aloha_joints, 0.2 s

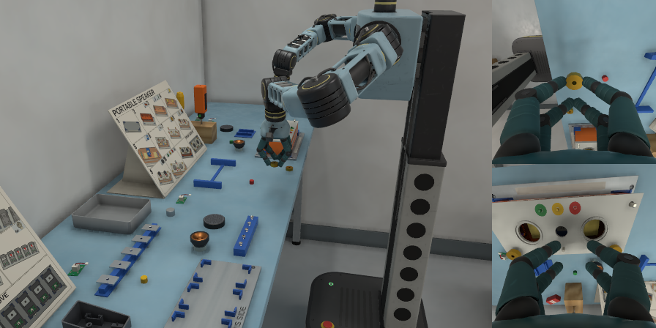R joints 87 59 -108 126 68 -73 -16, 398 -198 120, 14 -2 -99, 4 100 -1, 36, tips 19 -26 131, 19 26 131, -19 26 131, -19 -26 131. L joints 53 66 -77 133 -111 77 62, 330 183 106, -1 -13 -99, 100 -5 0, 20, tips 19 18 131, 19 -18 131, -19 -6 130, -19 6 130. Torso joints 755. Base. Camera 137 1385 597, 21 -90 -39, -97 -23 -1
[0.924, 1.160, -1.339, 2.313, -1.943, 1.352, 1.087, 0.18, 0.019, 0.018, 0.131, 0.019, -0.018, 0.131, -0.019, -0.006, 0.130, -0.019, 0.006, 0.130, 1.520, 1.028, -1.882, 2.198, 1.188, -1.267, -0.285, 0.32, 0.019, -0.026, 0.131, 0.019, 0.026, 0.131, -0.019, 0.026, 0.131, -0.019, -0.026, 0.131, 0.755, 0.000, 0.000, 0.000]

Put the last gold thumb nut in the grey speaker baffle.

[0.925, 1.160, -1.340, 2.312, -1.941, 1.352, 1.086, 0.05, 0.019, 0.013, 0.129, 0.019, -0.009, 0.128, -0.019, 0.002, 0.127, -0.019, -0.001, 0.127, 1.481, 0.813, -1.847, 2.214, 1.164, -1.329, -0.060, 0.32, 0.019, -0.026, 0.131, 0.019, 0.027, 0.131, -0.019, 0.025, 0.130, -0.019, -0.026, 0.130, 0.755, 0.000, 0.000, 0.000]
